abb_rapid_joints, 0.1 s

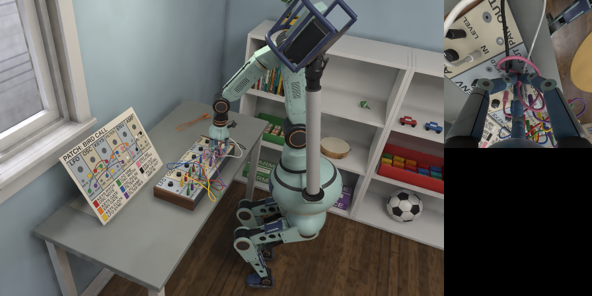R joints -6 -3 134 -2 36 -102, 300 31 826, 1 1 -100, -31 95 0, 5, tips 0 -10 146, 10 6 147, -9 6 146. Torso joints 122. Base. Camera 186 1343 1787, 6 -81 -58, -99 -12 7
MoveAbsJ [-5.5,-2.9,134.0,-1.5,36.5,-101.6], vmax, fine, tool0;
g_MoveTo 5.3;
Set_thumb [0.0,-10.4,146.0];
Set_index [9.5,5.7,146.8];
Set_middle [-8.8,5.6,146.5];
Set_torso [121.7];
Set_base [0.0,0.0,0.0];

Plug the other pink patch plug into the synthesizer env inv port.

MoveAbsJ [-5.3,-1.6,134.3,-1.5,35.0,-101.8], vmax, fine, tool0;
g_MoveTo 22.2;
Set_thumb [0.0,12.3,131.6];
Set_index [-19.9,-11.2,123.2];
Set_middle [20.2,-11.4,123.0];
Set_base [-0.2,0.0,0.0];
